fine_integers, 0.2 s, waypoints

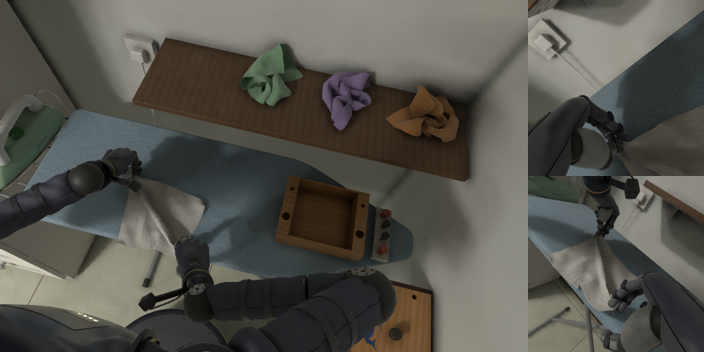R 312 -61 933, 8 23 -97, 91 39 17, 31, tips 15 24 124, 24 70 125, 6 70 125, -10 40 66, -22 39 60. L 522 157 914, 8 0 -100, -100 -1 -8, 0, tips 13 -47 121, 23 -53 125, 6 -53 125, -10 -43 56, -22 -42 51. Base. Camera 120 -253 1833, 47 5 -88, 22 -97 7
31156,-6060,93267,-16700,-25665,-3732,3121,1476,2373,12417,2379,6969,12513,639,7019,12544,-1022,4049,6589,-2173,3925,5975,52183,15693,91405,-21930,21669,-935,0,1339,-4662,12143,2342,-5265,12495,589,-5300,12463,-976,-4338,5568,-2202,-4163,5095,0,0,0

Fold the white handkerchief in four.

30928,-6769,94468,-16972,-25601,-3566,3095,1470,2395,12415,2383,6973,12510,647,7092,12572,-1027,4046,6594,-2142,3871,5897,52183,15692,91409,-21915,21677,-941,0,2075,-7988,10044,1854,-3382,11545,465,-3421,11361,-987,-4318,5597,-2175,-4162,5103,-3,0,-3
